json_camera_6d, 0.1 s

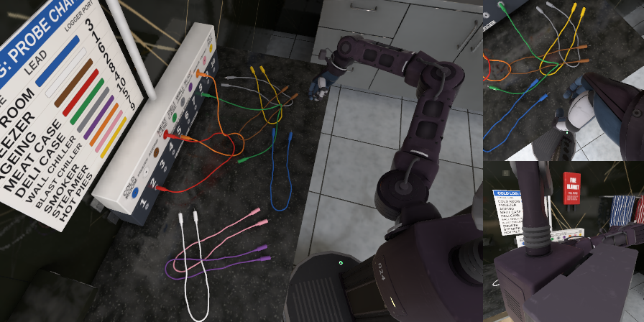R 241 -201 985, -28 94 21, -22 -27 94, 13, tips 14 21 90, 14 57 91, 5 36 62, -9 34 56, -18 33 50. Base. Camera 903, -3 -50 -87
{"arm": {"position": [0.241, -0.201, 0.985], "rotation": [-0.936, -0.215, -0.278, -0.215, -0.273, 0.938], "gripper": 0.013, "thumb": [0.014, 0.021, 0.090], "index": [0.014, 0.057, 0.091], "middle": [0.005, 0.036, 0.062], "ring": [-0.009, 0.034, 0.056], "little": [-0.018, 0.033, 0.050]}, "base": [0.000, 0.000, 0.000]}

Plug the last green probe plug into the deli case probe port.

{"arm": {"position": [0.217, -0.187, 0.986], "rotation": [-0.934, -0.203, -0.295, -0.227, -0.299, 0.927], "gripper": 0.013, "thumb": [0.014, 0.021, 0.090], "index": [0.014, 0.057, 0.091], "middle": [0.005, 0.037, 0.063], "ring": [-0.009, 0.034, 0.056], "little": [-0.018, 0.033, 0.050]}, "base": [0.000, 0.000, 0.000]}
